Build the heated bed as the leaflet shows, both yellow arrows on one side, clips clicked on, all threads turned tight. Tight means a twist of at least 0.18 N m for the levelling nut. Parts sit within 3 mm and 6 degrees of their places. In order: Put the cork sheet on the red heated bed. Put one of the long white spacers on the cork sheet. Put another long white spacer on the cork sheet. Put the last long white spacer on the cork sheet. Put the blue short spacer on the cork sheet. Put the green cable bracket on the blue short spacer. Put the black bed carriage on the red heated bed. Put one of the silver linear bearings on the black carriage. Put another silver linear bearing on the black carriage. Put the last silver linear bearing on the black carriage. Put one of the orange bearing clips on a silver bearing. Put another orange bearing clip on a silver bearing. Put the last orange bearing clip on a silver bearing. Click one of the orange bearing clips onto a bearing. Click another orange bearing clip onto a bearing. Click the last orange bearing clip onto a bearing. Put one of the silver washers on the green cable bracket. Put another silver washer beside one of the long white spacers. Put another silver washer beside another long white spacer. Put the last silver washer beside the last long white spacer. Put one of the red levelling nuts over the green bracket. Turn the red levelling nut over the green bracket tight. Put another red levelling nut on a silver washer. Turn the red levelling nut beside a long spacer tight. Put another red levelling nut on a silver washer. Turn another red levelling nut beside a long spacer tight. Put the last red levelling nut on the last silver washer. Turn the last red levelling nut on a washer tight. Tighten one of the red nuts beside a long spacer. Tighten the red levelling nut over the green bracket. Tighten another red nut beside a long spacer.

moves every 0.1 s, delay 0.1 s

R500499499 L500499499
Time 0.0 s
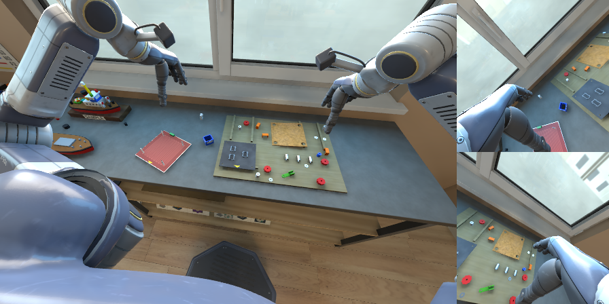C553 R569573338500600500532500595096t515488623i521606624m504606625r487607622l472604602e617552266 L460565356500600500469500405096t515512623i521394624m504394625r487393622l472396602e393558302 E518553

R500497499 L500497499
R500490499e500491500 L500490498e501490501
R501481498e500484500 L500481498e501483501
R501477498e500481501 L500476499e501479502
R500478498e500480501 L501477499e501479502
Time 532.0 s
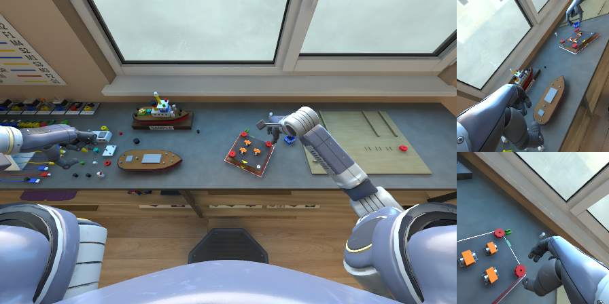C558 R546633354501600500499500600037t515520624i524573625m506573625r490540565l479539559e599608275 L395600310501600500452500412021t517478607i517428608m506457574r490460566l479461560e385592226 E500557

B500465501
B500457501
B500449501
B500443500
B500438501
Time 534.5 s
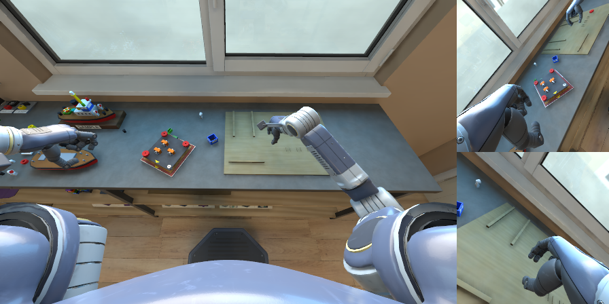C558 R548633354500600500495500600037t515520624i524573625m506573625r490540566l479539559e599608273 L395600310500600500452500412021t517478607i517428608m506457574r490460566l479461560e384592226 E500557

R544500497500486501500m500501500e520492473
R549500497500485501500i500501500e520489474
R550500497500485500500e517489478
R550499497500485500500e514489483
R550499497501485500500e512489488
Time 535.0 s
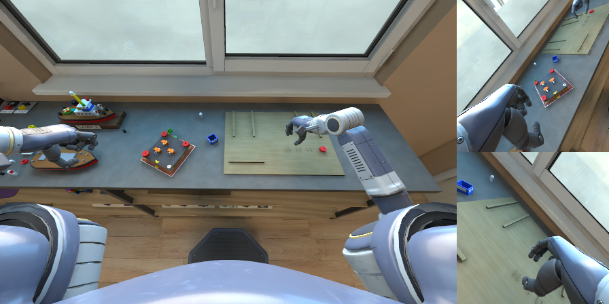C558 R574633353500600500467500594040t515520624i524574625m506574625r490540566l479539559e610602259 L395600310500600500452500412021t517478607i517428608m506457574r490460566l479461560e384592226 E500557

R549499497501486500500e511488492
R549500497500486500500
R549502497500485500500
R547505497500485500500
R536513497500485500500
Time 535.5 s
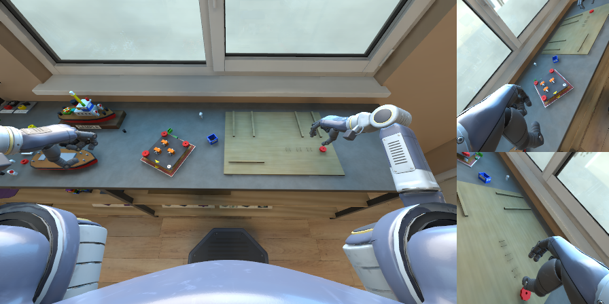C558 R601634352499600500443499582040t515520624i524574625m506574625r490540566l479539559e615596258 L395599310500600500452500412021t517478607i517428608m506457574r490460566l479461560e384592226 E500557

R524520498500486499500
R512521499500491499500
R504516499
R500509499
hold
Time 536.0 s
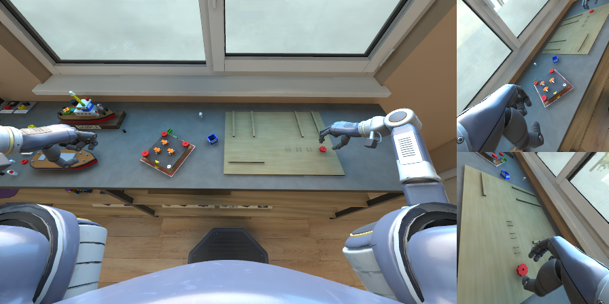C558 R610643352499600500430500571040t515520624i524574625m506574625r490540566l479539559e613597261 L395600310500600500452500412021t517478607i517428608m506457574r490460566l479461560e383592226 E500557

hold
hold
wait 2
R499498499
hold
R499499499
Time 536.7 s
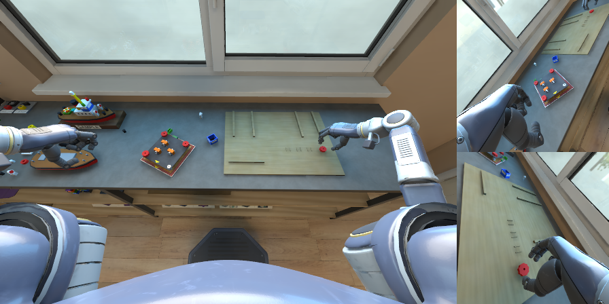C558 R609643352500600500430500571040t515520624i524574625m506574625r490540566l479539559e613597261 L395599310500600500452500412021t517478607i517428608m506457574r490460566l479461560e383592226 E500557

hold
hold
R500510499500499500500e499501500
R499519499e497504501
R499519500e495506501
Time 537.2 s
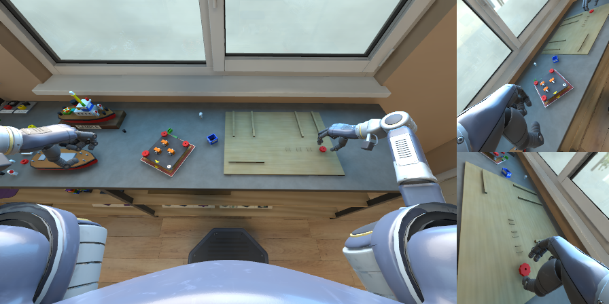C558 R609647352500600500429500571040t515520624i524574625m506574625r490540566l479539559e613598261 L395599310500600500452500412021t517478607i517428608m506457574r490460566l479461560e384592226 E500557

R500515500e496505501
R500508499e498502500
R500502499
hold
Rt500504500i500496500m500496500
Rt500505500i500495500m500495500
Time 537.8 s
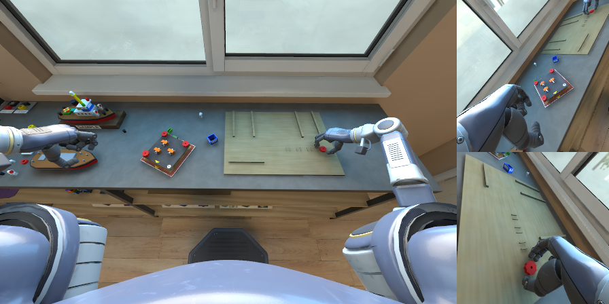C558 R609652352500600500429500571039t515520624i524574625m506574625r490540566l479539559e612599262 L395600310500600500452500412021t517478607i517428608m506457574r490460566l479461560e384592226 E500557

Ri500495500
Rt500504500i500495500m500495500
Rt500503500i500495500m500495500
Rt500503500i500495500m500495500
Rt500499500i500495500m500495500
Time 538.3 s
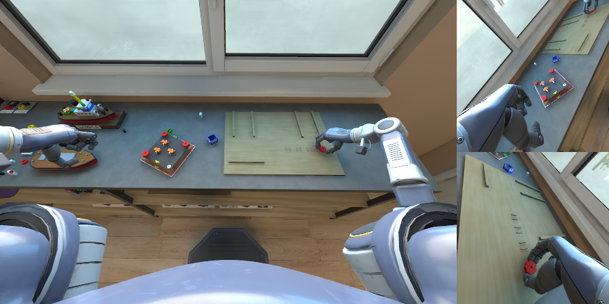C558 R609651352500600500429500571027t515525624i524567625m506567625r490540566l479539559e612599262 L395600310500600500452500412021t517478607i517428608m506457574r490460566l479461560e384592226 E500557

Rt500501500i500499500m500499500
Rt500506499i500499499m500499499r500500499l500501500
Rt501512498i499498499m500498499r500500497l501501498
Rt501513497i499496499m500496498
Ri499495499m500495498r500500497l501501497
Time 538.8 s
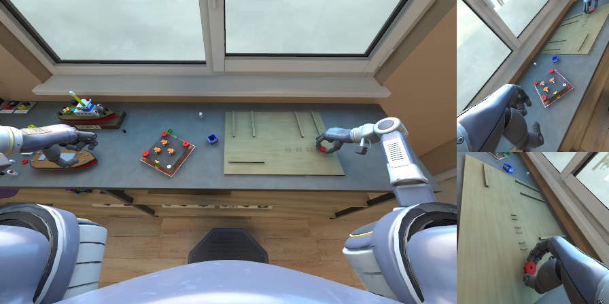C558 R609651352500600500429500571024t515527624i524565625m506566625r490540564l479539558e612599262 L395600310500600500452500412021t517478607i517428608m506457574r490460566l479461560e384592226 E500557

Ri499493498m500493497r500500497
Rl500500498
Rm499493498r500500497l500500498
R500498499
R500490499m500494499r500500497l500501498
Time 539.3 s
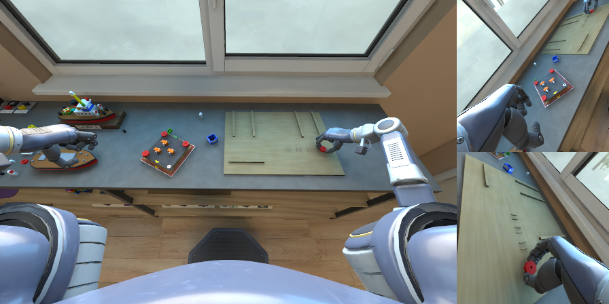C558 R609651352500600500429500571023t516527624i523565625m506565625r491540560l479540554e612599262 L395600310500600500452500412021t517478607i517428608m506457574r490460566l479461560e384592226 E500557

R500480499
R500470499t500511497r499501498l500501498
R500464499
R500466499
R500473499r500501499l500501499e507488500
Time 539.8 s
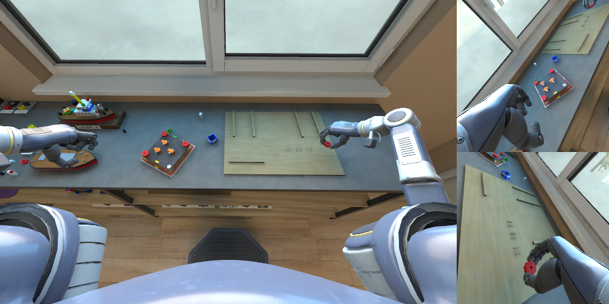C558 R609638352500600500430500571023t515527624i523565625m507565626r490541557l478541552e615594261 L395600310500600500452500412021t517478607i517428608m506457574r490460566l479461560e384592226 E500557

R500484499e505491500
hold
Rr500501499
hold
B500501500
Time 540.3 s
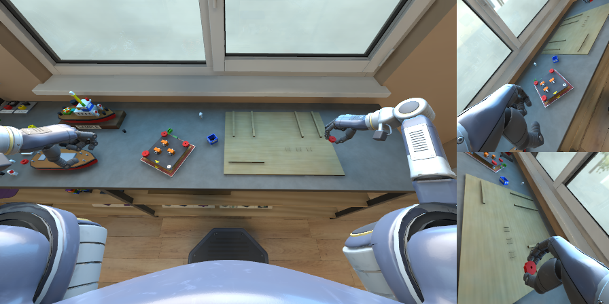C558 R609632352500600500429500571023t515527624i523565625m507565626r490542556l478542551e616592261 L395600310500600500452500412021t517478607i517428608m506457574r490460566l479461560e383592226 E500557

B499505500
B498513500
B496523500
B494533500
R496497499501500499500 B493541500
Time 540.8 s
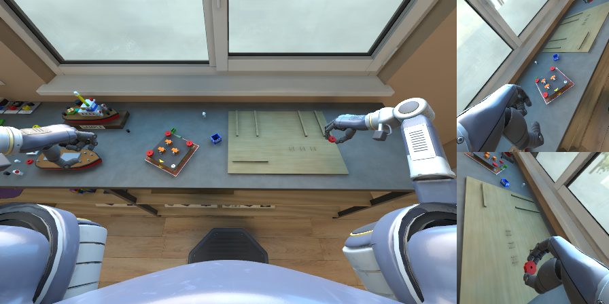C558 R608633352499600500429500571023t515527624i523565625m507565626r490542556l478542551e616592261 L394599310500600500452500412021t517478607i517428608m506457574r490460566l479461560e384592226 E500557

B492548500
R499499499 B491554500
B490559500
B489563500
B488566500
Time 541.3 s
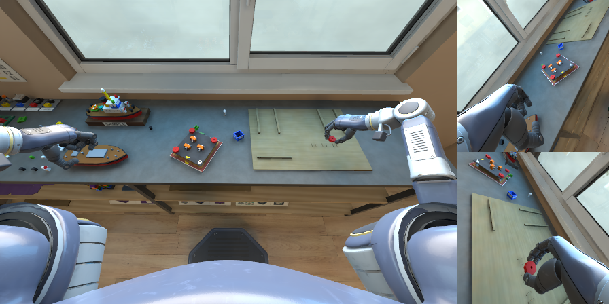C558 R609632352500600500429500571023t515527624i523565625m507565626r490542556l478542551e616592261 L394599310500600500452500412021t517478607i517428608m506457574r490460566l479461560e383592226 E500557

B488567500
B489567499
Ri500495499m499493497r500501500 B489565499
B489562500
B490557500
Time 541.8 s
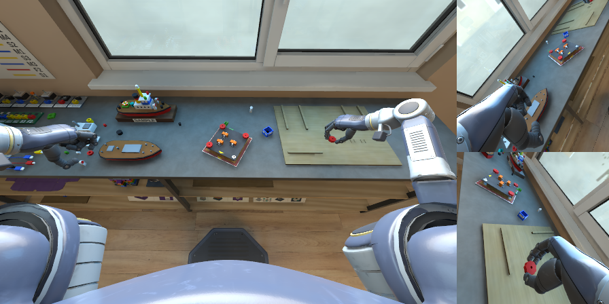C558 R609632352500600500430500571022t515527624i524564625m506565625r490543556l478542551e617592261 L395600310501600500452500412021t517478607i517428608m506457574r490460566l479461560e384592226 E500557

B491552500
B492545500
B494537500
B495529500
B496520500
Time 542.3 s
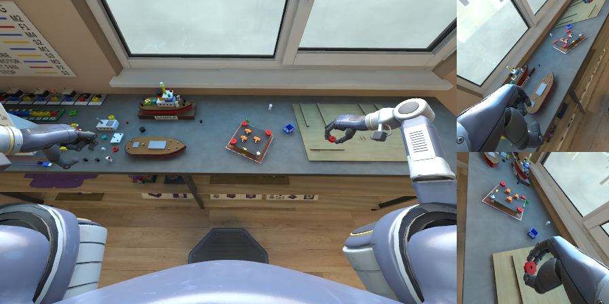C558 R610632352500600501430500571022t515527624i524564625m506565625r490543556l478542551e619592262 L395600310501600500452500412021t517478607i517428608m506457574r490460566l479461560e386592227 E500557

B498510500
hold
hold
hold
hold
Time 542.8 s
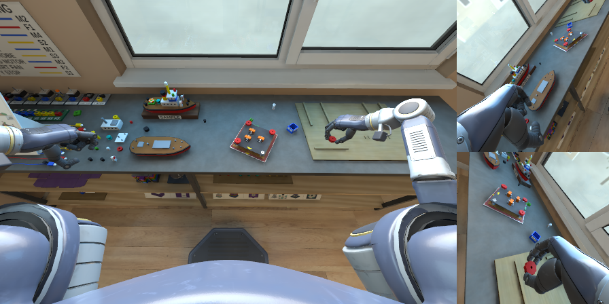C558 R609632352500600500430500571022t515527624i524564625m506565625r490543556l478542551e616592261 L395599310500600500452500412021t517478607i517428608m506457574r490460566l479461560e383592226 E500557

hold
R494498498500493500500
R489499498500486500500
R484500498500483500500
R480500498500482500500
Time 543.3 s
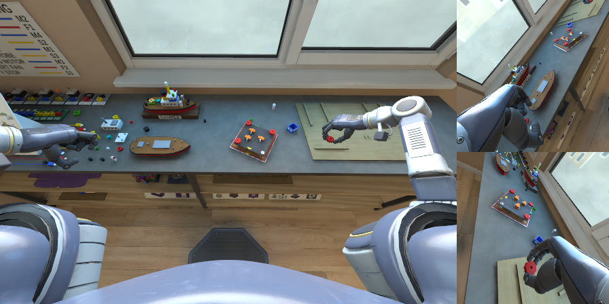C558 R606632352500600500421500561022t515527624i524564625m506565625r490543556l478542551e616592263 L395600310500600500452500412021t517478607i517428608m506457574r490460566l479461560e384592226 E500557

R476499497500482500500
R474499496500482500500
R472499496500482500500e497496512
R471499496500482500500e497496513
R472499496500482500500t499511498i499495499e496497514
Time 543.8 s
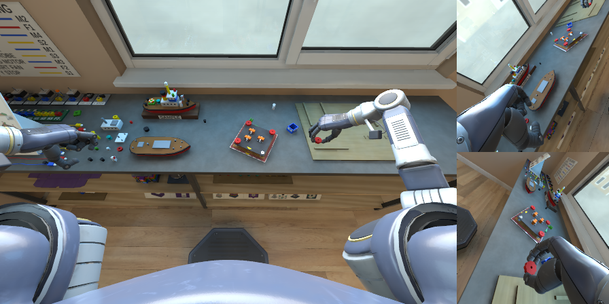C558 R592632350500600500405500530022t515527624i524564625m506565625r490543556l478542551e614591270 L395600310500600500452500412021t517478607i517428608m506457574r490460566l479461560e384592226 E500557

R472499497500482500500
R472499497500482500500
R472500496500482500500
R472500496500482500500
R472499496500482501500
